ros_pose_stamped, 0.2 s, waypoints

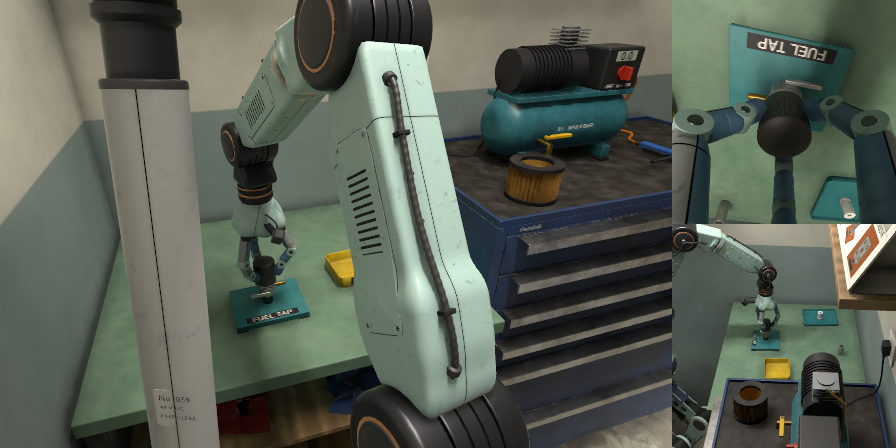R 367 275 91, 0 -1 -100, -11 99 -1, 33, tips 0 -24 146, 21 13 146, -21 12 146. Base. Camera -293 58 557, 87 10 -48, 11 -99 -1
pose: {position: {x: 0.3674, y: 0.2752, z: 0.0914}, orientation: {x: 0.057, y: -0.998, z: 0.003, w: 0.002}}
gripper: {position: 0.0329}
thumb: {thumb_x: 0.0000, thumb_y: -0.0241, thumb_z: 0.1458}
index: {index_x: 0.0208, index_y: 0.0130, index_z: 0.1457}
middle: {middle_x: -0.0215, middle_y: 0.0123, middle_z: 0.1456}
base: {forward: 0.0000, left: 0.0000, turn_left: 0.000}

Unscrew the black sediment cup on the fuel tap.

pose: {position: {x: 0.3674, y: 0.2751, z: 0.0924}, orientation: {x: 0.293, y: -0.956, z: 0.004, w: 0.001}}
gripper: {position: 0.0182}
thumb: {thumb_x: 0.0000, thumb_y: 0.0017, thumb_z: 0.1321}
index: {index_x: -0.0097, index_y: -0.0059, index_z: 0.1246}
middle: {middle_x: 0.0102, middle_y: -0.0060, middle_z: 0.1244}
base: {forward: 0.0000, left: -0.0001, turn_left: 0.000}
